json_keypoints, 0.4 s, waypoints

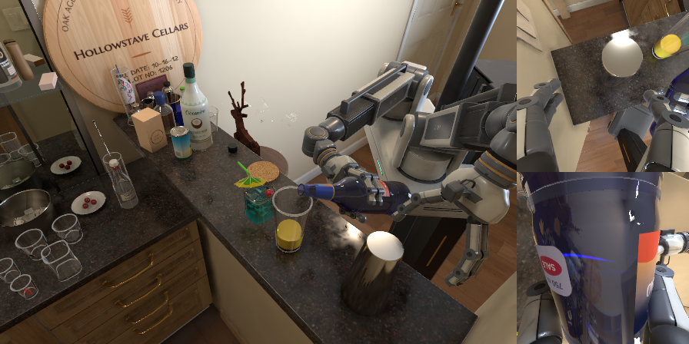R 292 474 126, -43 90 -4, -32 -11 94, 35, tips 0 -30 144, 12 22 144, -12 24 144. L 231 608 187, 38 17 -91, 42 -91 0, 119, tips 0 69 145, 12 -67 147, -12 -67 147. Camera 489 951 634, 6 -75 -66, -100 -8 0
{"right": {"points": [342.8, 366.0, 131.1, 300.5, 477.4, 100.1, 282.7, 471.4, 152.0], "thumb": [0.0, -29.7, 143.9], "index": [11.5, 21.6, 143.8], "middle": [-11.5, 23.6, 143.9]}, "left": {"points": [185.6, 586.9, 296.1, 260.6, 544.7, 187.2, 201.5, 671.0, 186.8], "thumb": [0.0, 69.3, 145.5], "index": [11.5, -67.3, 146.6], "middle": [-11.5, -67.3, 146.6]}}

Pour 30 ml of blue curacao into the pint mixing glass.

{"right": {"points": [339.8, 365.0, 141.7, 294.3, 475.2, 117.7, 285.3, 472.8, 156.5], "thumb": [0.0, 0.3, 132.0], "index": [11.5, 0.5, 137.8], "middle": [-11.5, 8.5, 139.9]}, "left": {"points": [185.5, 586.7, 296.2, 260.5, 544.6, 187.3, 201.5, 670.7, 186.9], "thumb": [0.0, 68.4, 145.9]}}
